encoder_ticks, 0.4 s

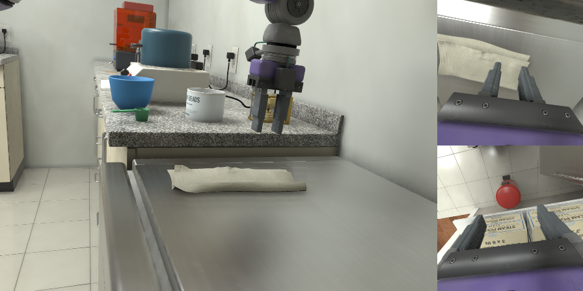R joints -36 39 -2 79 -16 74 40, 451 53 1071, 0 0 -100, 0 100 0, 94. L joints 79 29 -9 68 3 66 -88, 74 711 947, 0 -4 -100, 2 100 -4, 34. Torso joints 204. Camera 673 379 1082, -90 35 -26, 34 94 10
1642,2488,2020,2951,1870,2890,2498,94,2949,2376,1946,2817,2085,2802,1043,34,204

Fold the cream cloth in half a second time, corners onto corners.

1642,2488,2020,2951,1870,2889,2498,94,2962,2475,1963,2728,2082,2819,984,48,204
